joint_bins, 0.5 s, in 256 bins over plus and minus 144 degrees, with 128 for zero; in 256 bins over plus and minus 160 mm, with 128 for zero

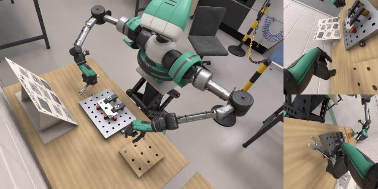R joints 101 77 -111 114 129 -55 -106, 400 -202 68, 31 21 -93, -46 89 5, 4, tips 18 33 106, 18 59 108, 7 45 62, -10 43 56, -22 42 50. L joints 56 101 -61 130 106 -21 -58, 451 277 150, 57 3 -82, -36 91 -22, 16, tips 15 -25 124, 15 -68 126, 6 -44 74, -10 -40 66, -22 -39 60. Torso joints 273. Base. Camera 782 564 970, -51 -43 -75, -75 64 14

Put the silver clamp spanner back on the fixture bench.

128 127 126 122 131 114 109 0 128 128 128 128 128 128 128 128 128 128 128 128 128 128 128 128 128 128 128 128 128 128 43 128 128 128 128 128 128 128 128 128 128 128 128 128 128 128 128 128 128 128
